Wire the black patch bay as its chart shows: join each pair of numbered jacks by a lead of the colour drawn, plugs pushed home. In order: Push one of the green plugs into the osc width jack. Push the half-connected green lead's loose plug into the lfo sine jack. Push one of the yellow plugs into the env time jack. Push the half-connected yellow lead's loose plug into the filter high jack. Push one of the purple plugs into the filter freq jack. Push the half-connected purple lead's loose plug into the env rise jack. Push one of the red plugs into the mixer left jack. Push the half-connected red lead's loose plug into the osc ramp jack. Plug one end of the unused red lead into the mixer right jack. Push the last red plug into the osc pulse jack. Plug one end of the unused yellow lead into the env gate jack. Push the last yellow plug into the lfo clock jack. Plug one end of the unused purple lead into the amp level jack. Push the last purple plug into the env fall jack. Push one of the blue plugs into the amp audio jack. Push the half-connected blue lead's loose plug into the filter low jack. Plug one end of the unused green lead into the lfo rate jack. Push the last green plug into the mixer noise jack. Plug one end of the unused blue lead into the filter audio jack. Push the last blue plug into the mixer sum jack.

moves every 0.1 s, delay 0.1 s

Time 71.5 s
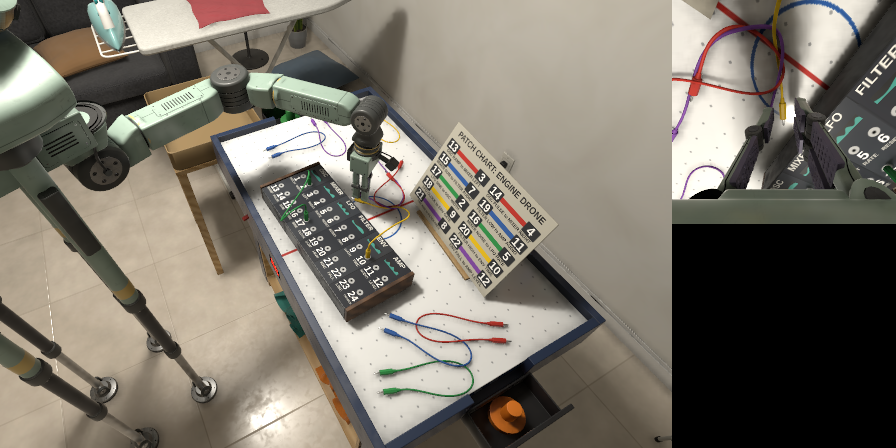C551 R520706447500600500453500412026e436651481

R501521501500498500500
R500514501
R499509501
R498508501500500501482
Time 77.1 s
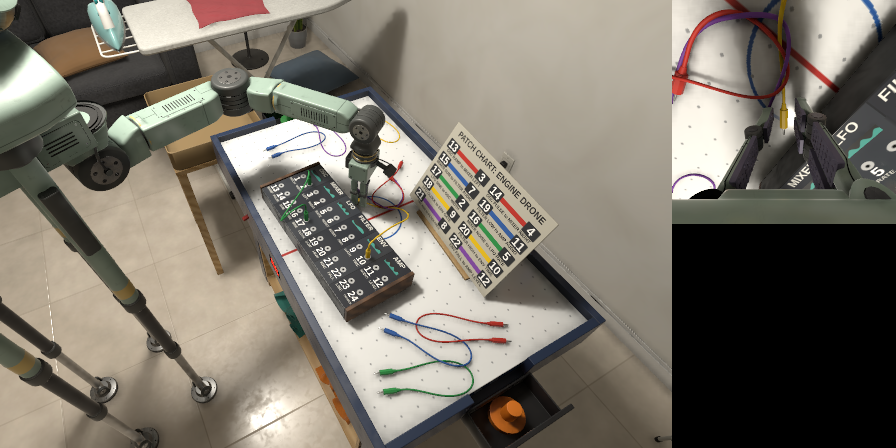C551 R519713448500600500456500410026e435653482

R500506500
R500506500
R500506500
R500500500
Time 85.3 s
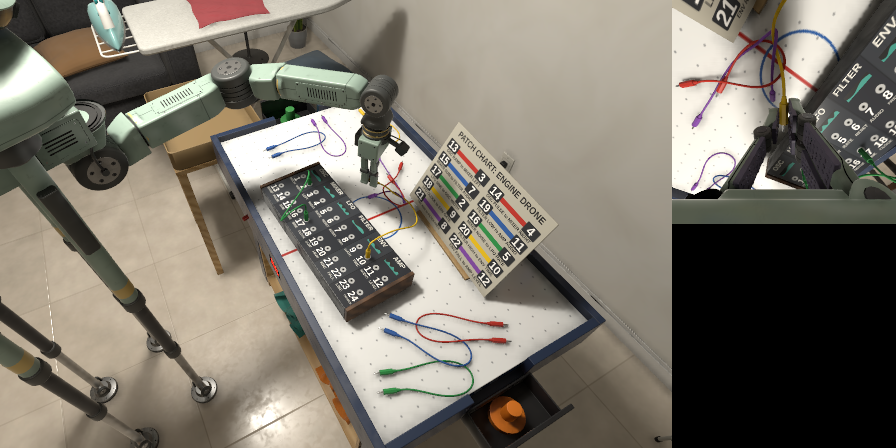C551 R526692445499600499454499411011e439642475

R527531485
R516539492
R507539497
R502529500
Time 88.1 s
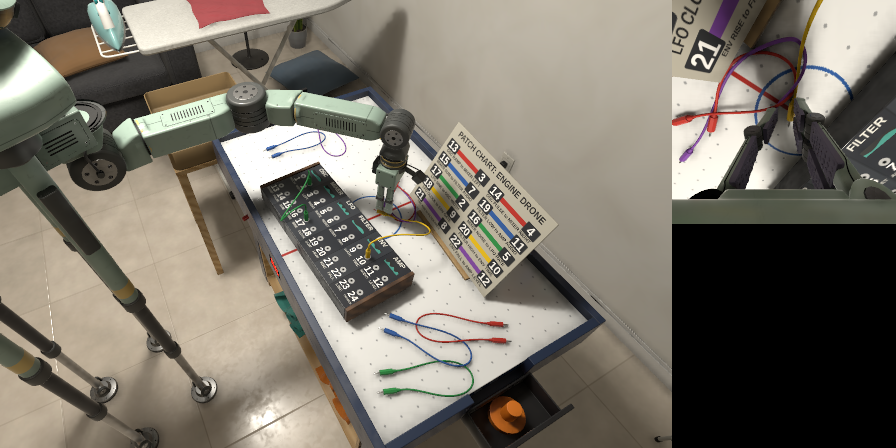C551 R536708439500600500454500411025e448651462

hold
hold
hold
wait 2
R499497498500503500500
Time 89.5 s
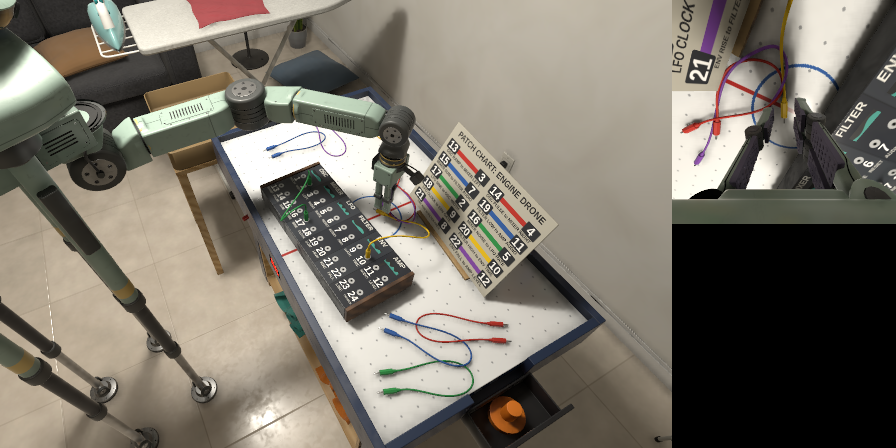C551 R535705436500600500442500419026e448648462

hold
R500507500
R500514500
R500521501
R500523501
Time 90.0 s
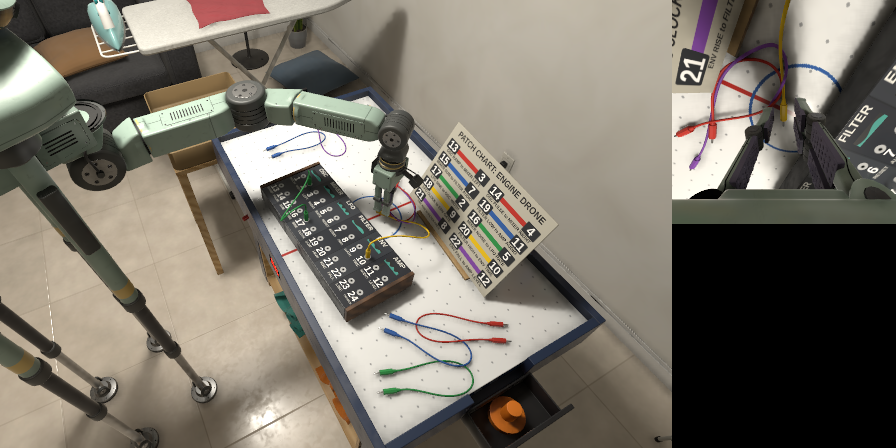C551 R535709436500600500442500419026e448650462

R500519500
R500513500
R500507500
hold
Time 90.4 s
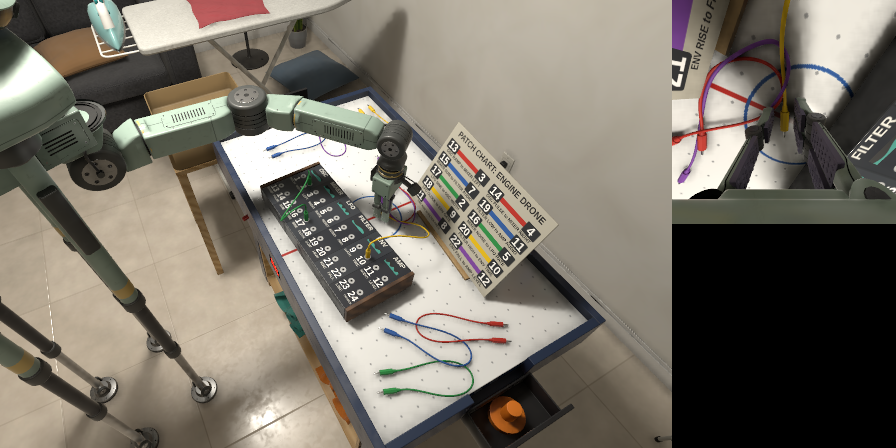C551 R535715437500600500442500419026e448653463

hold
R500504499499501500482
hold
hold
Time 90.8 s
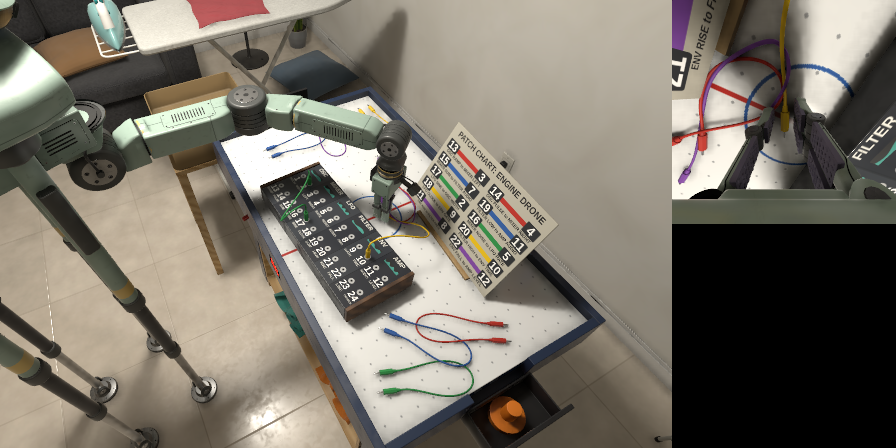C551 R535715437501600500442501419024e448653463

hold
hold
hold
R500503499500500501500
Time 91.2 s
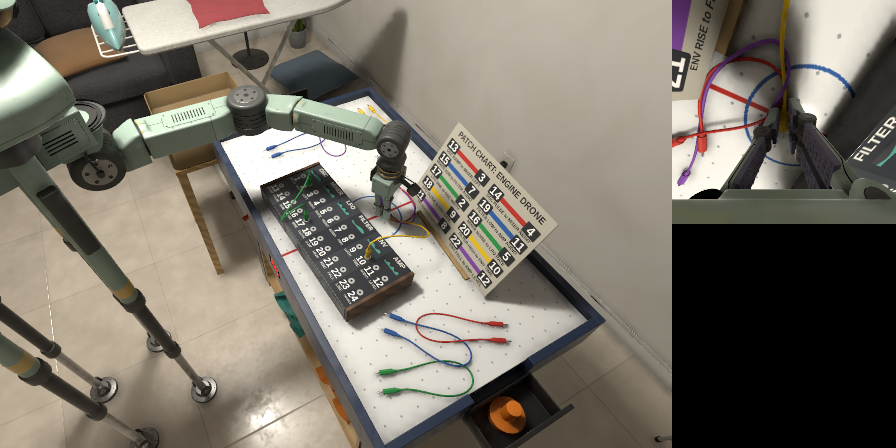C551 R535715437501600500441500419011e448654463

R500503499500500501497
R500503499500500501497
hold
hold
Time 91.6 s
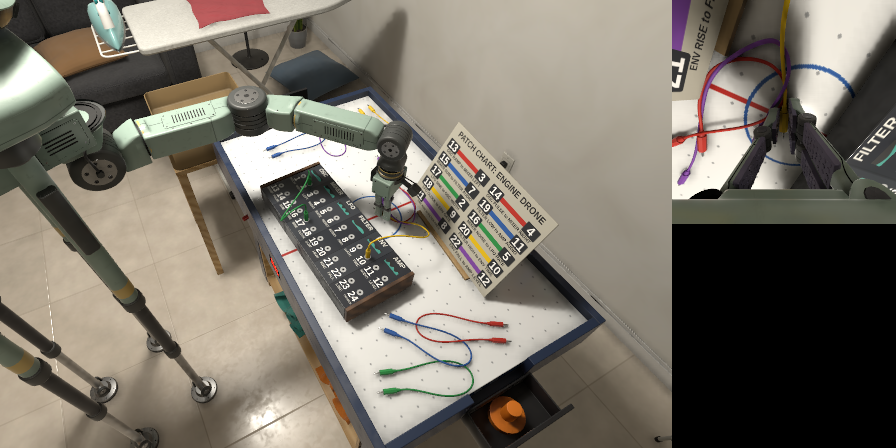C551 R535715437500600500442500419011e448654463

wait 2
R499495499
R499486499500499499500
R499470500501497497500
R499457500502494496500
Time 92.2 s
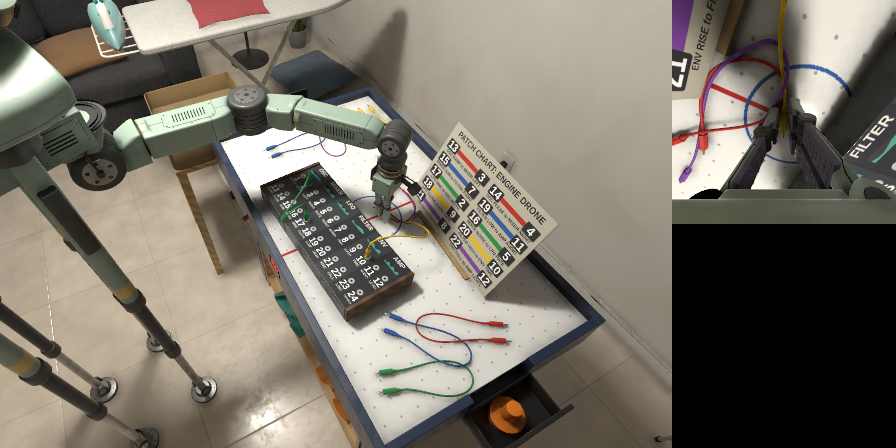C551 R535713436500600500442500419011e448652463

R498444500503490493500
R497437500504486490500e488469512
R495431500505482486500
R494433499504480484500
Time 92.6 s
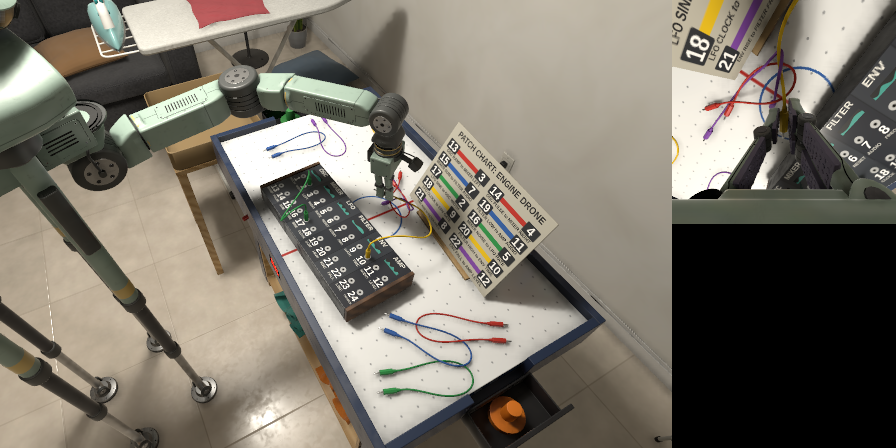C551 R534691436511599505454510412011e444641467

R493437497503479483500
R490443494502479482500
R484456486501480483500
R477468478499480484500
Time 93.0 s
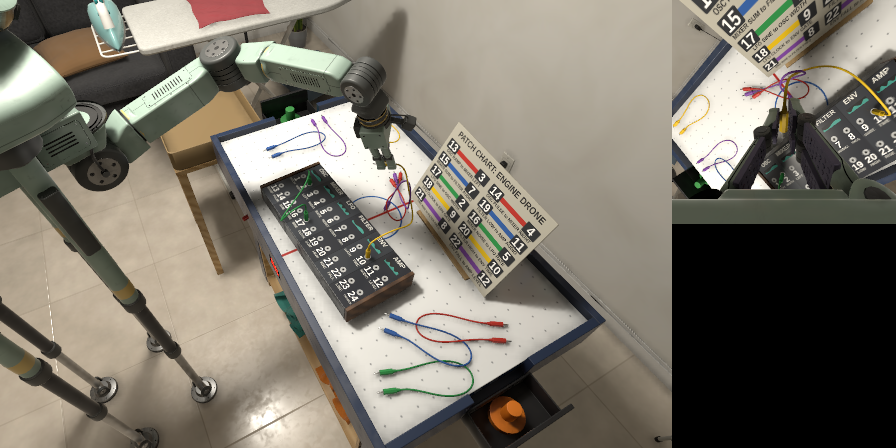C551 R531665435531594516486522403011e437626472

R468483466498481484500e493495506
R462494458497481484500e500504503
R458500452495481483500e503500496
R458503453495482484500e505492488
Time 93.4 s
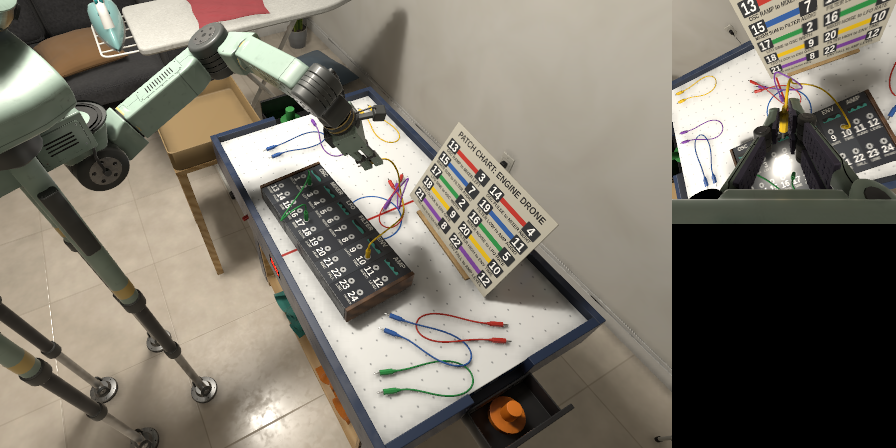C551 R518656422547584526518519404011e433622475

R463513458495485485500
R470525466496487485500
R482540478498491487500
R491550488500494489500
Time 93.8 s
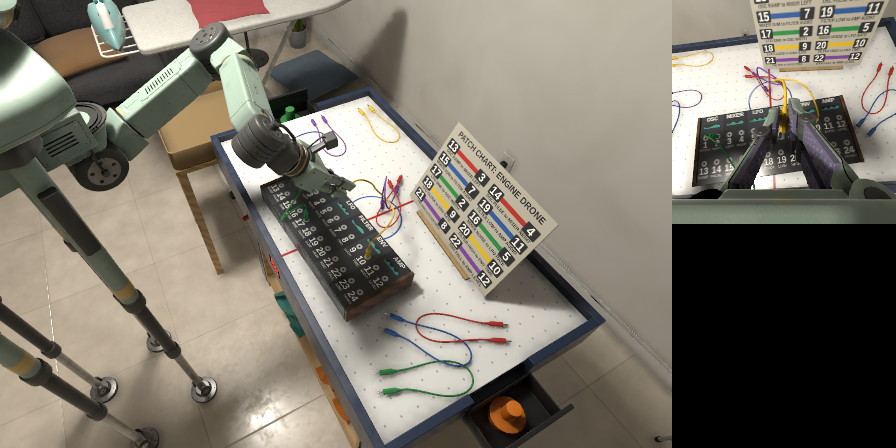C551 R504659406558575531540508409011e435620470

R498557496501496491500
R501558499501498492500e513519492
R502550501501499494500e510515493
R502537501501500497500
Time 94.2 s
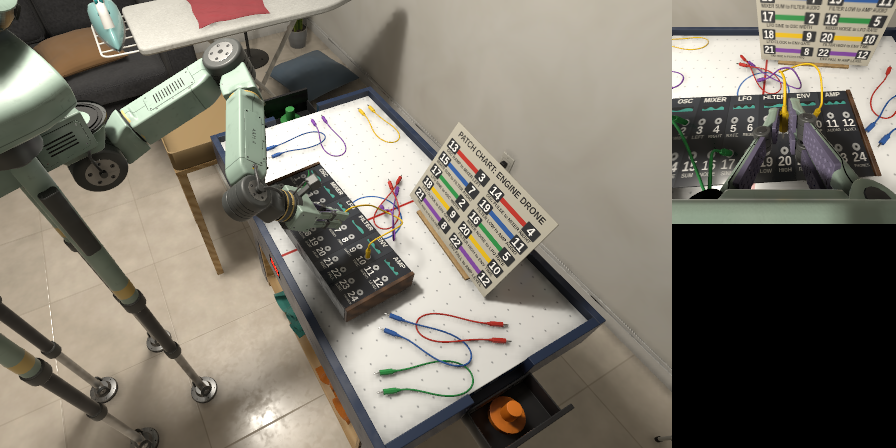C551 R501683402567564538548500412011e441627466

R501525501
R501514501500500500500
R500507500
hold
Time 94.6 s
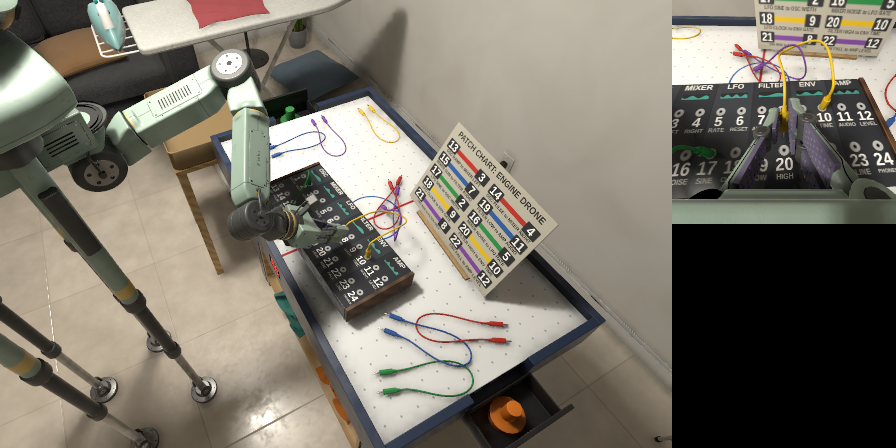C551 R502695402569561538548500413011e444632464

R500500500
hold
hold
hold
R500504499
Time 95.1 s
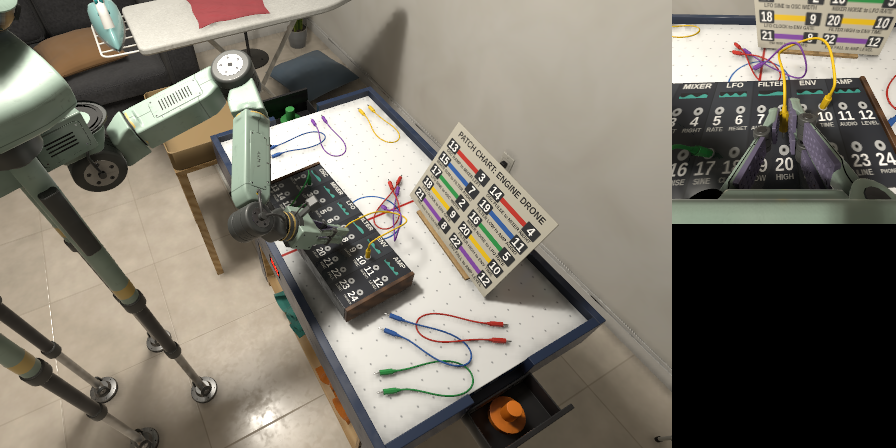C551 R502696402569561538549500413011e444632464

R498508498
R494507496
R491503495
R493502496
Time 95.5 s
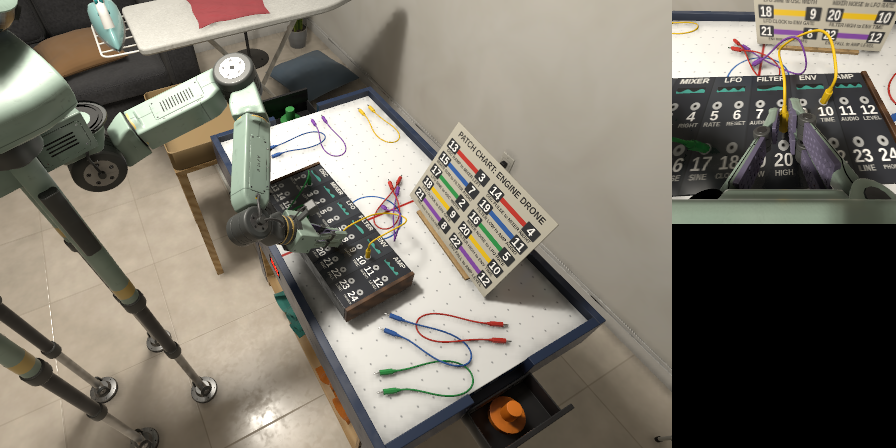C551 R500698401569561538548500413011e445633463

R497505498
R498505499
R496504498
R496502498497500505500
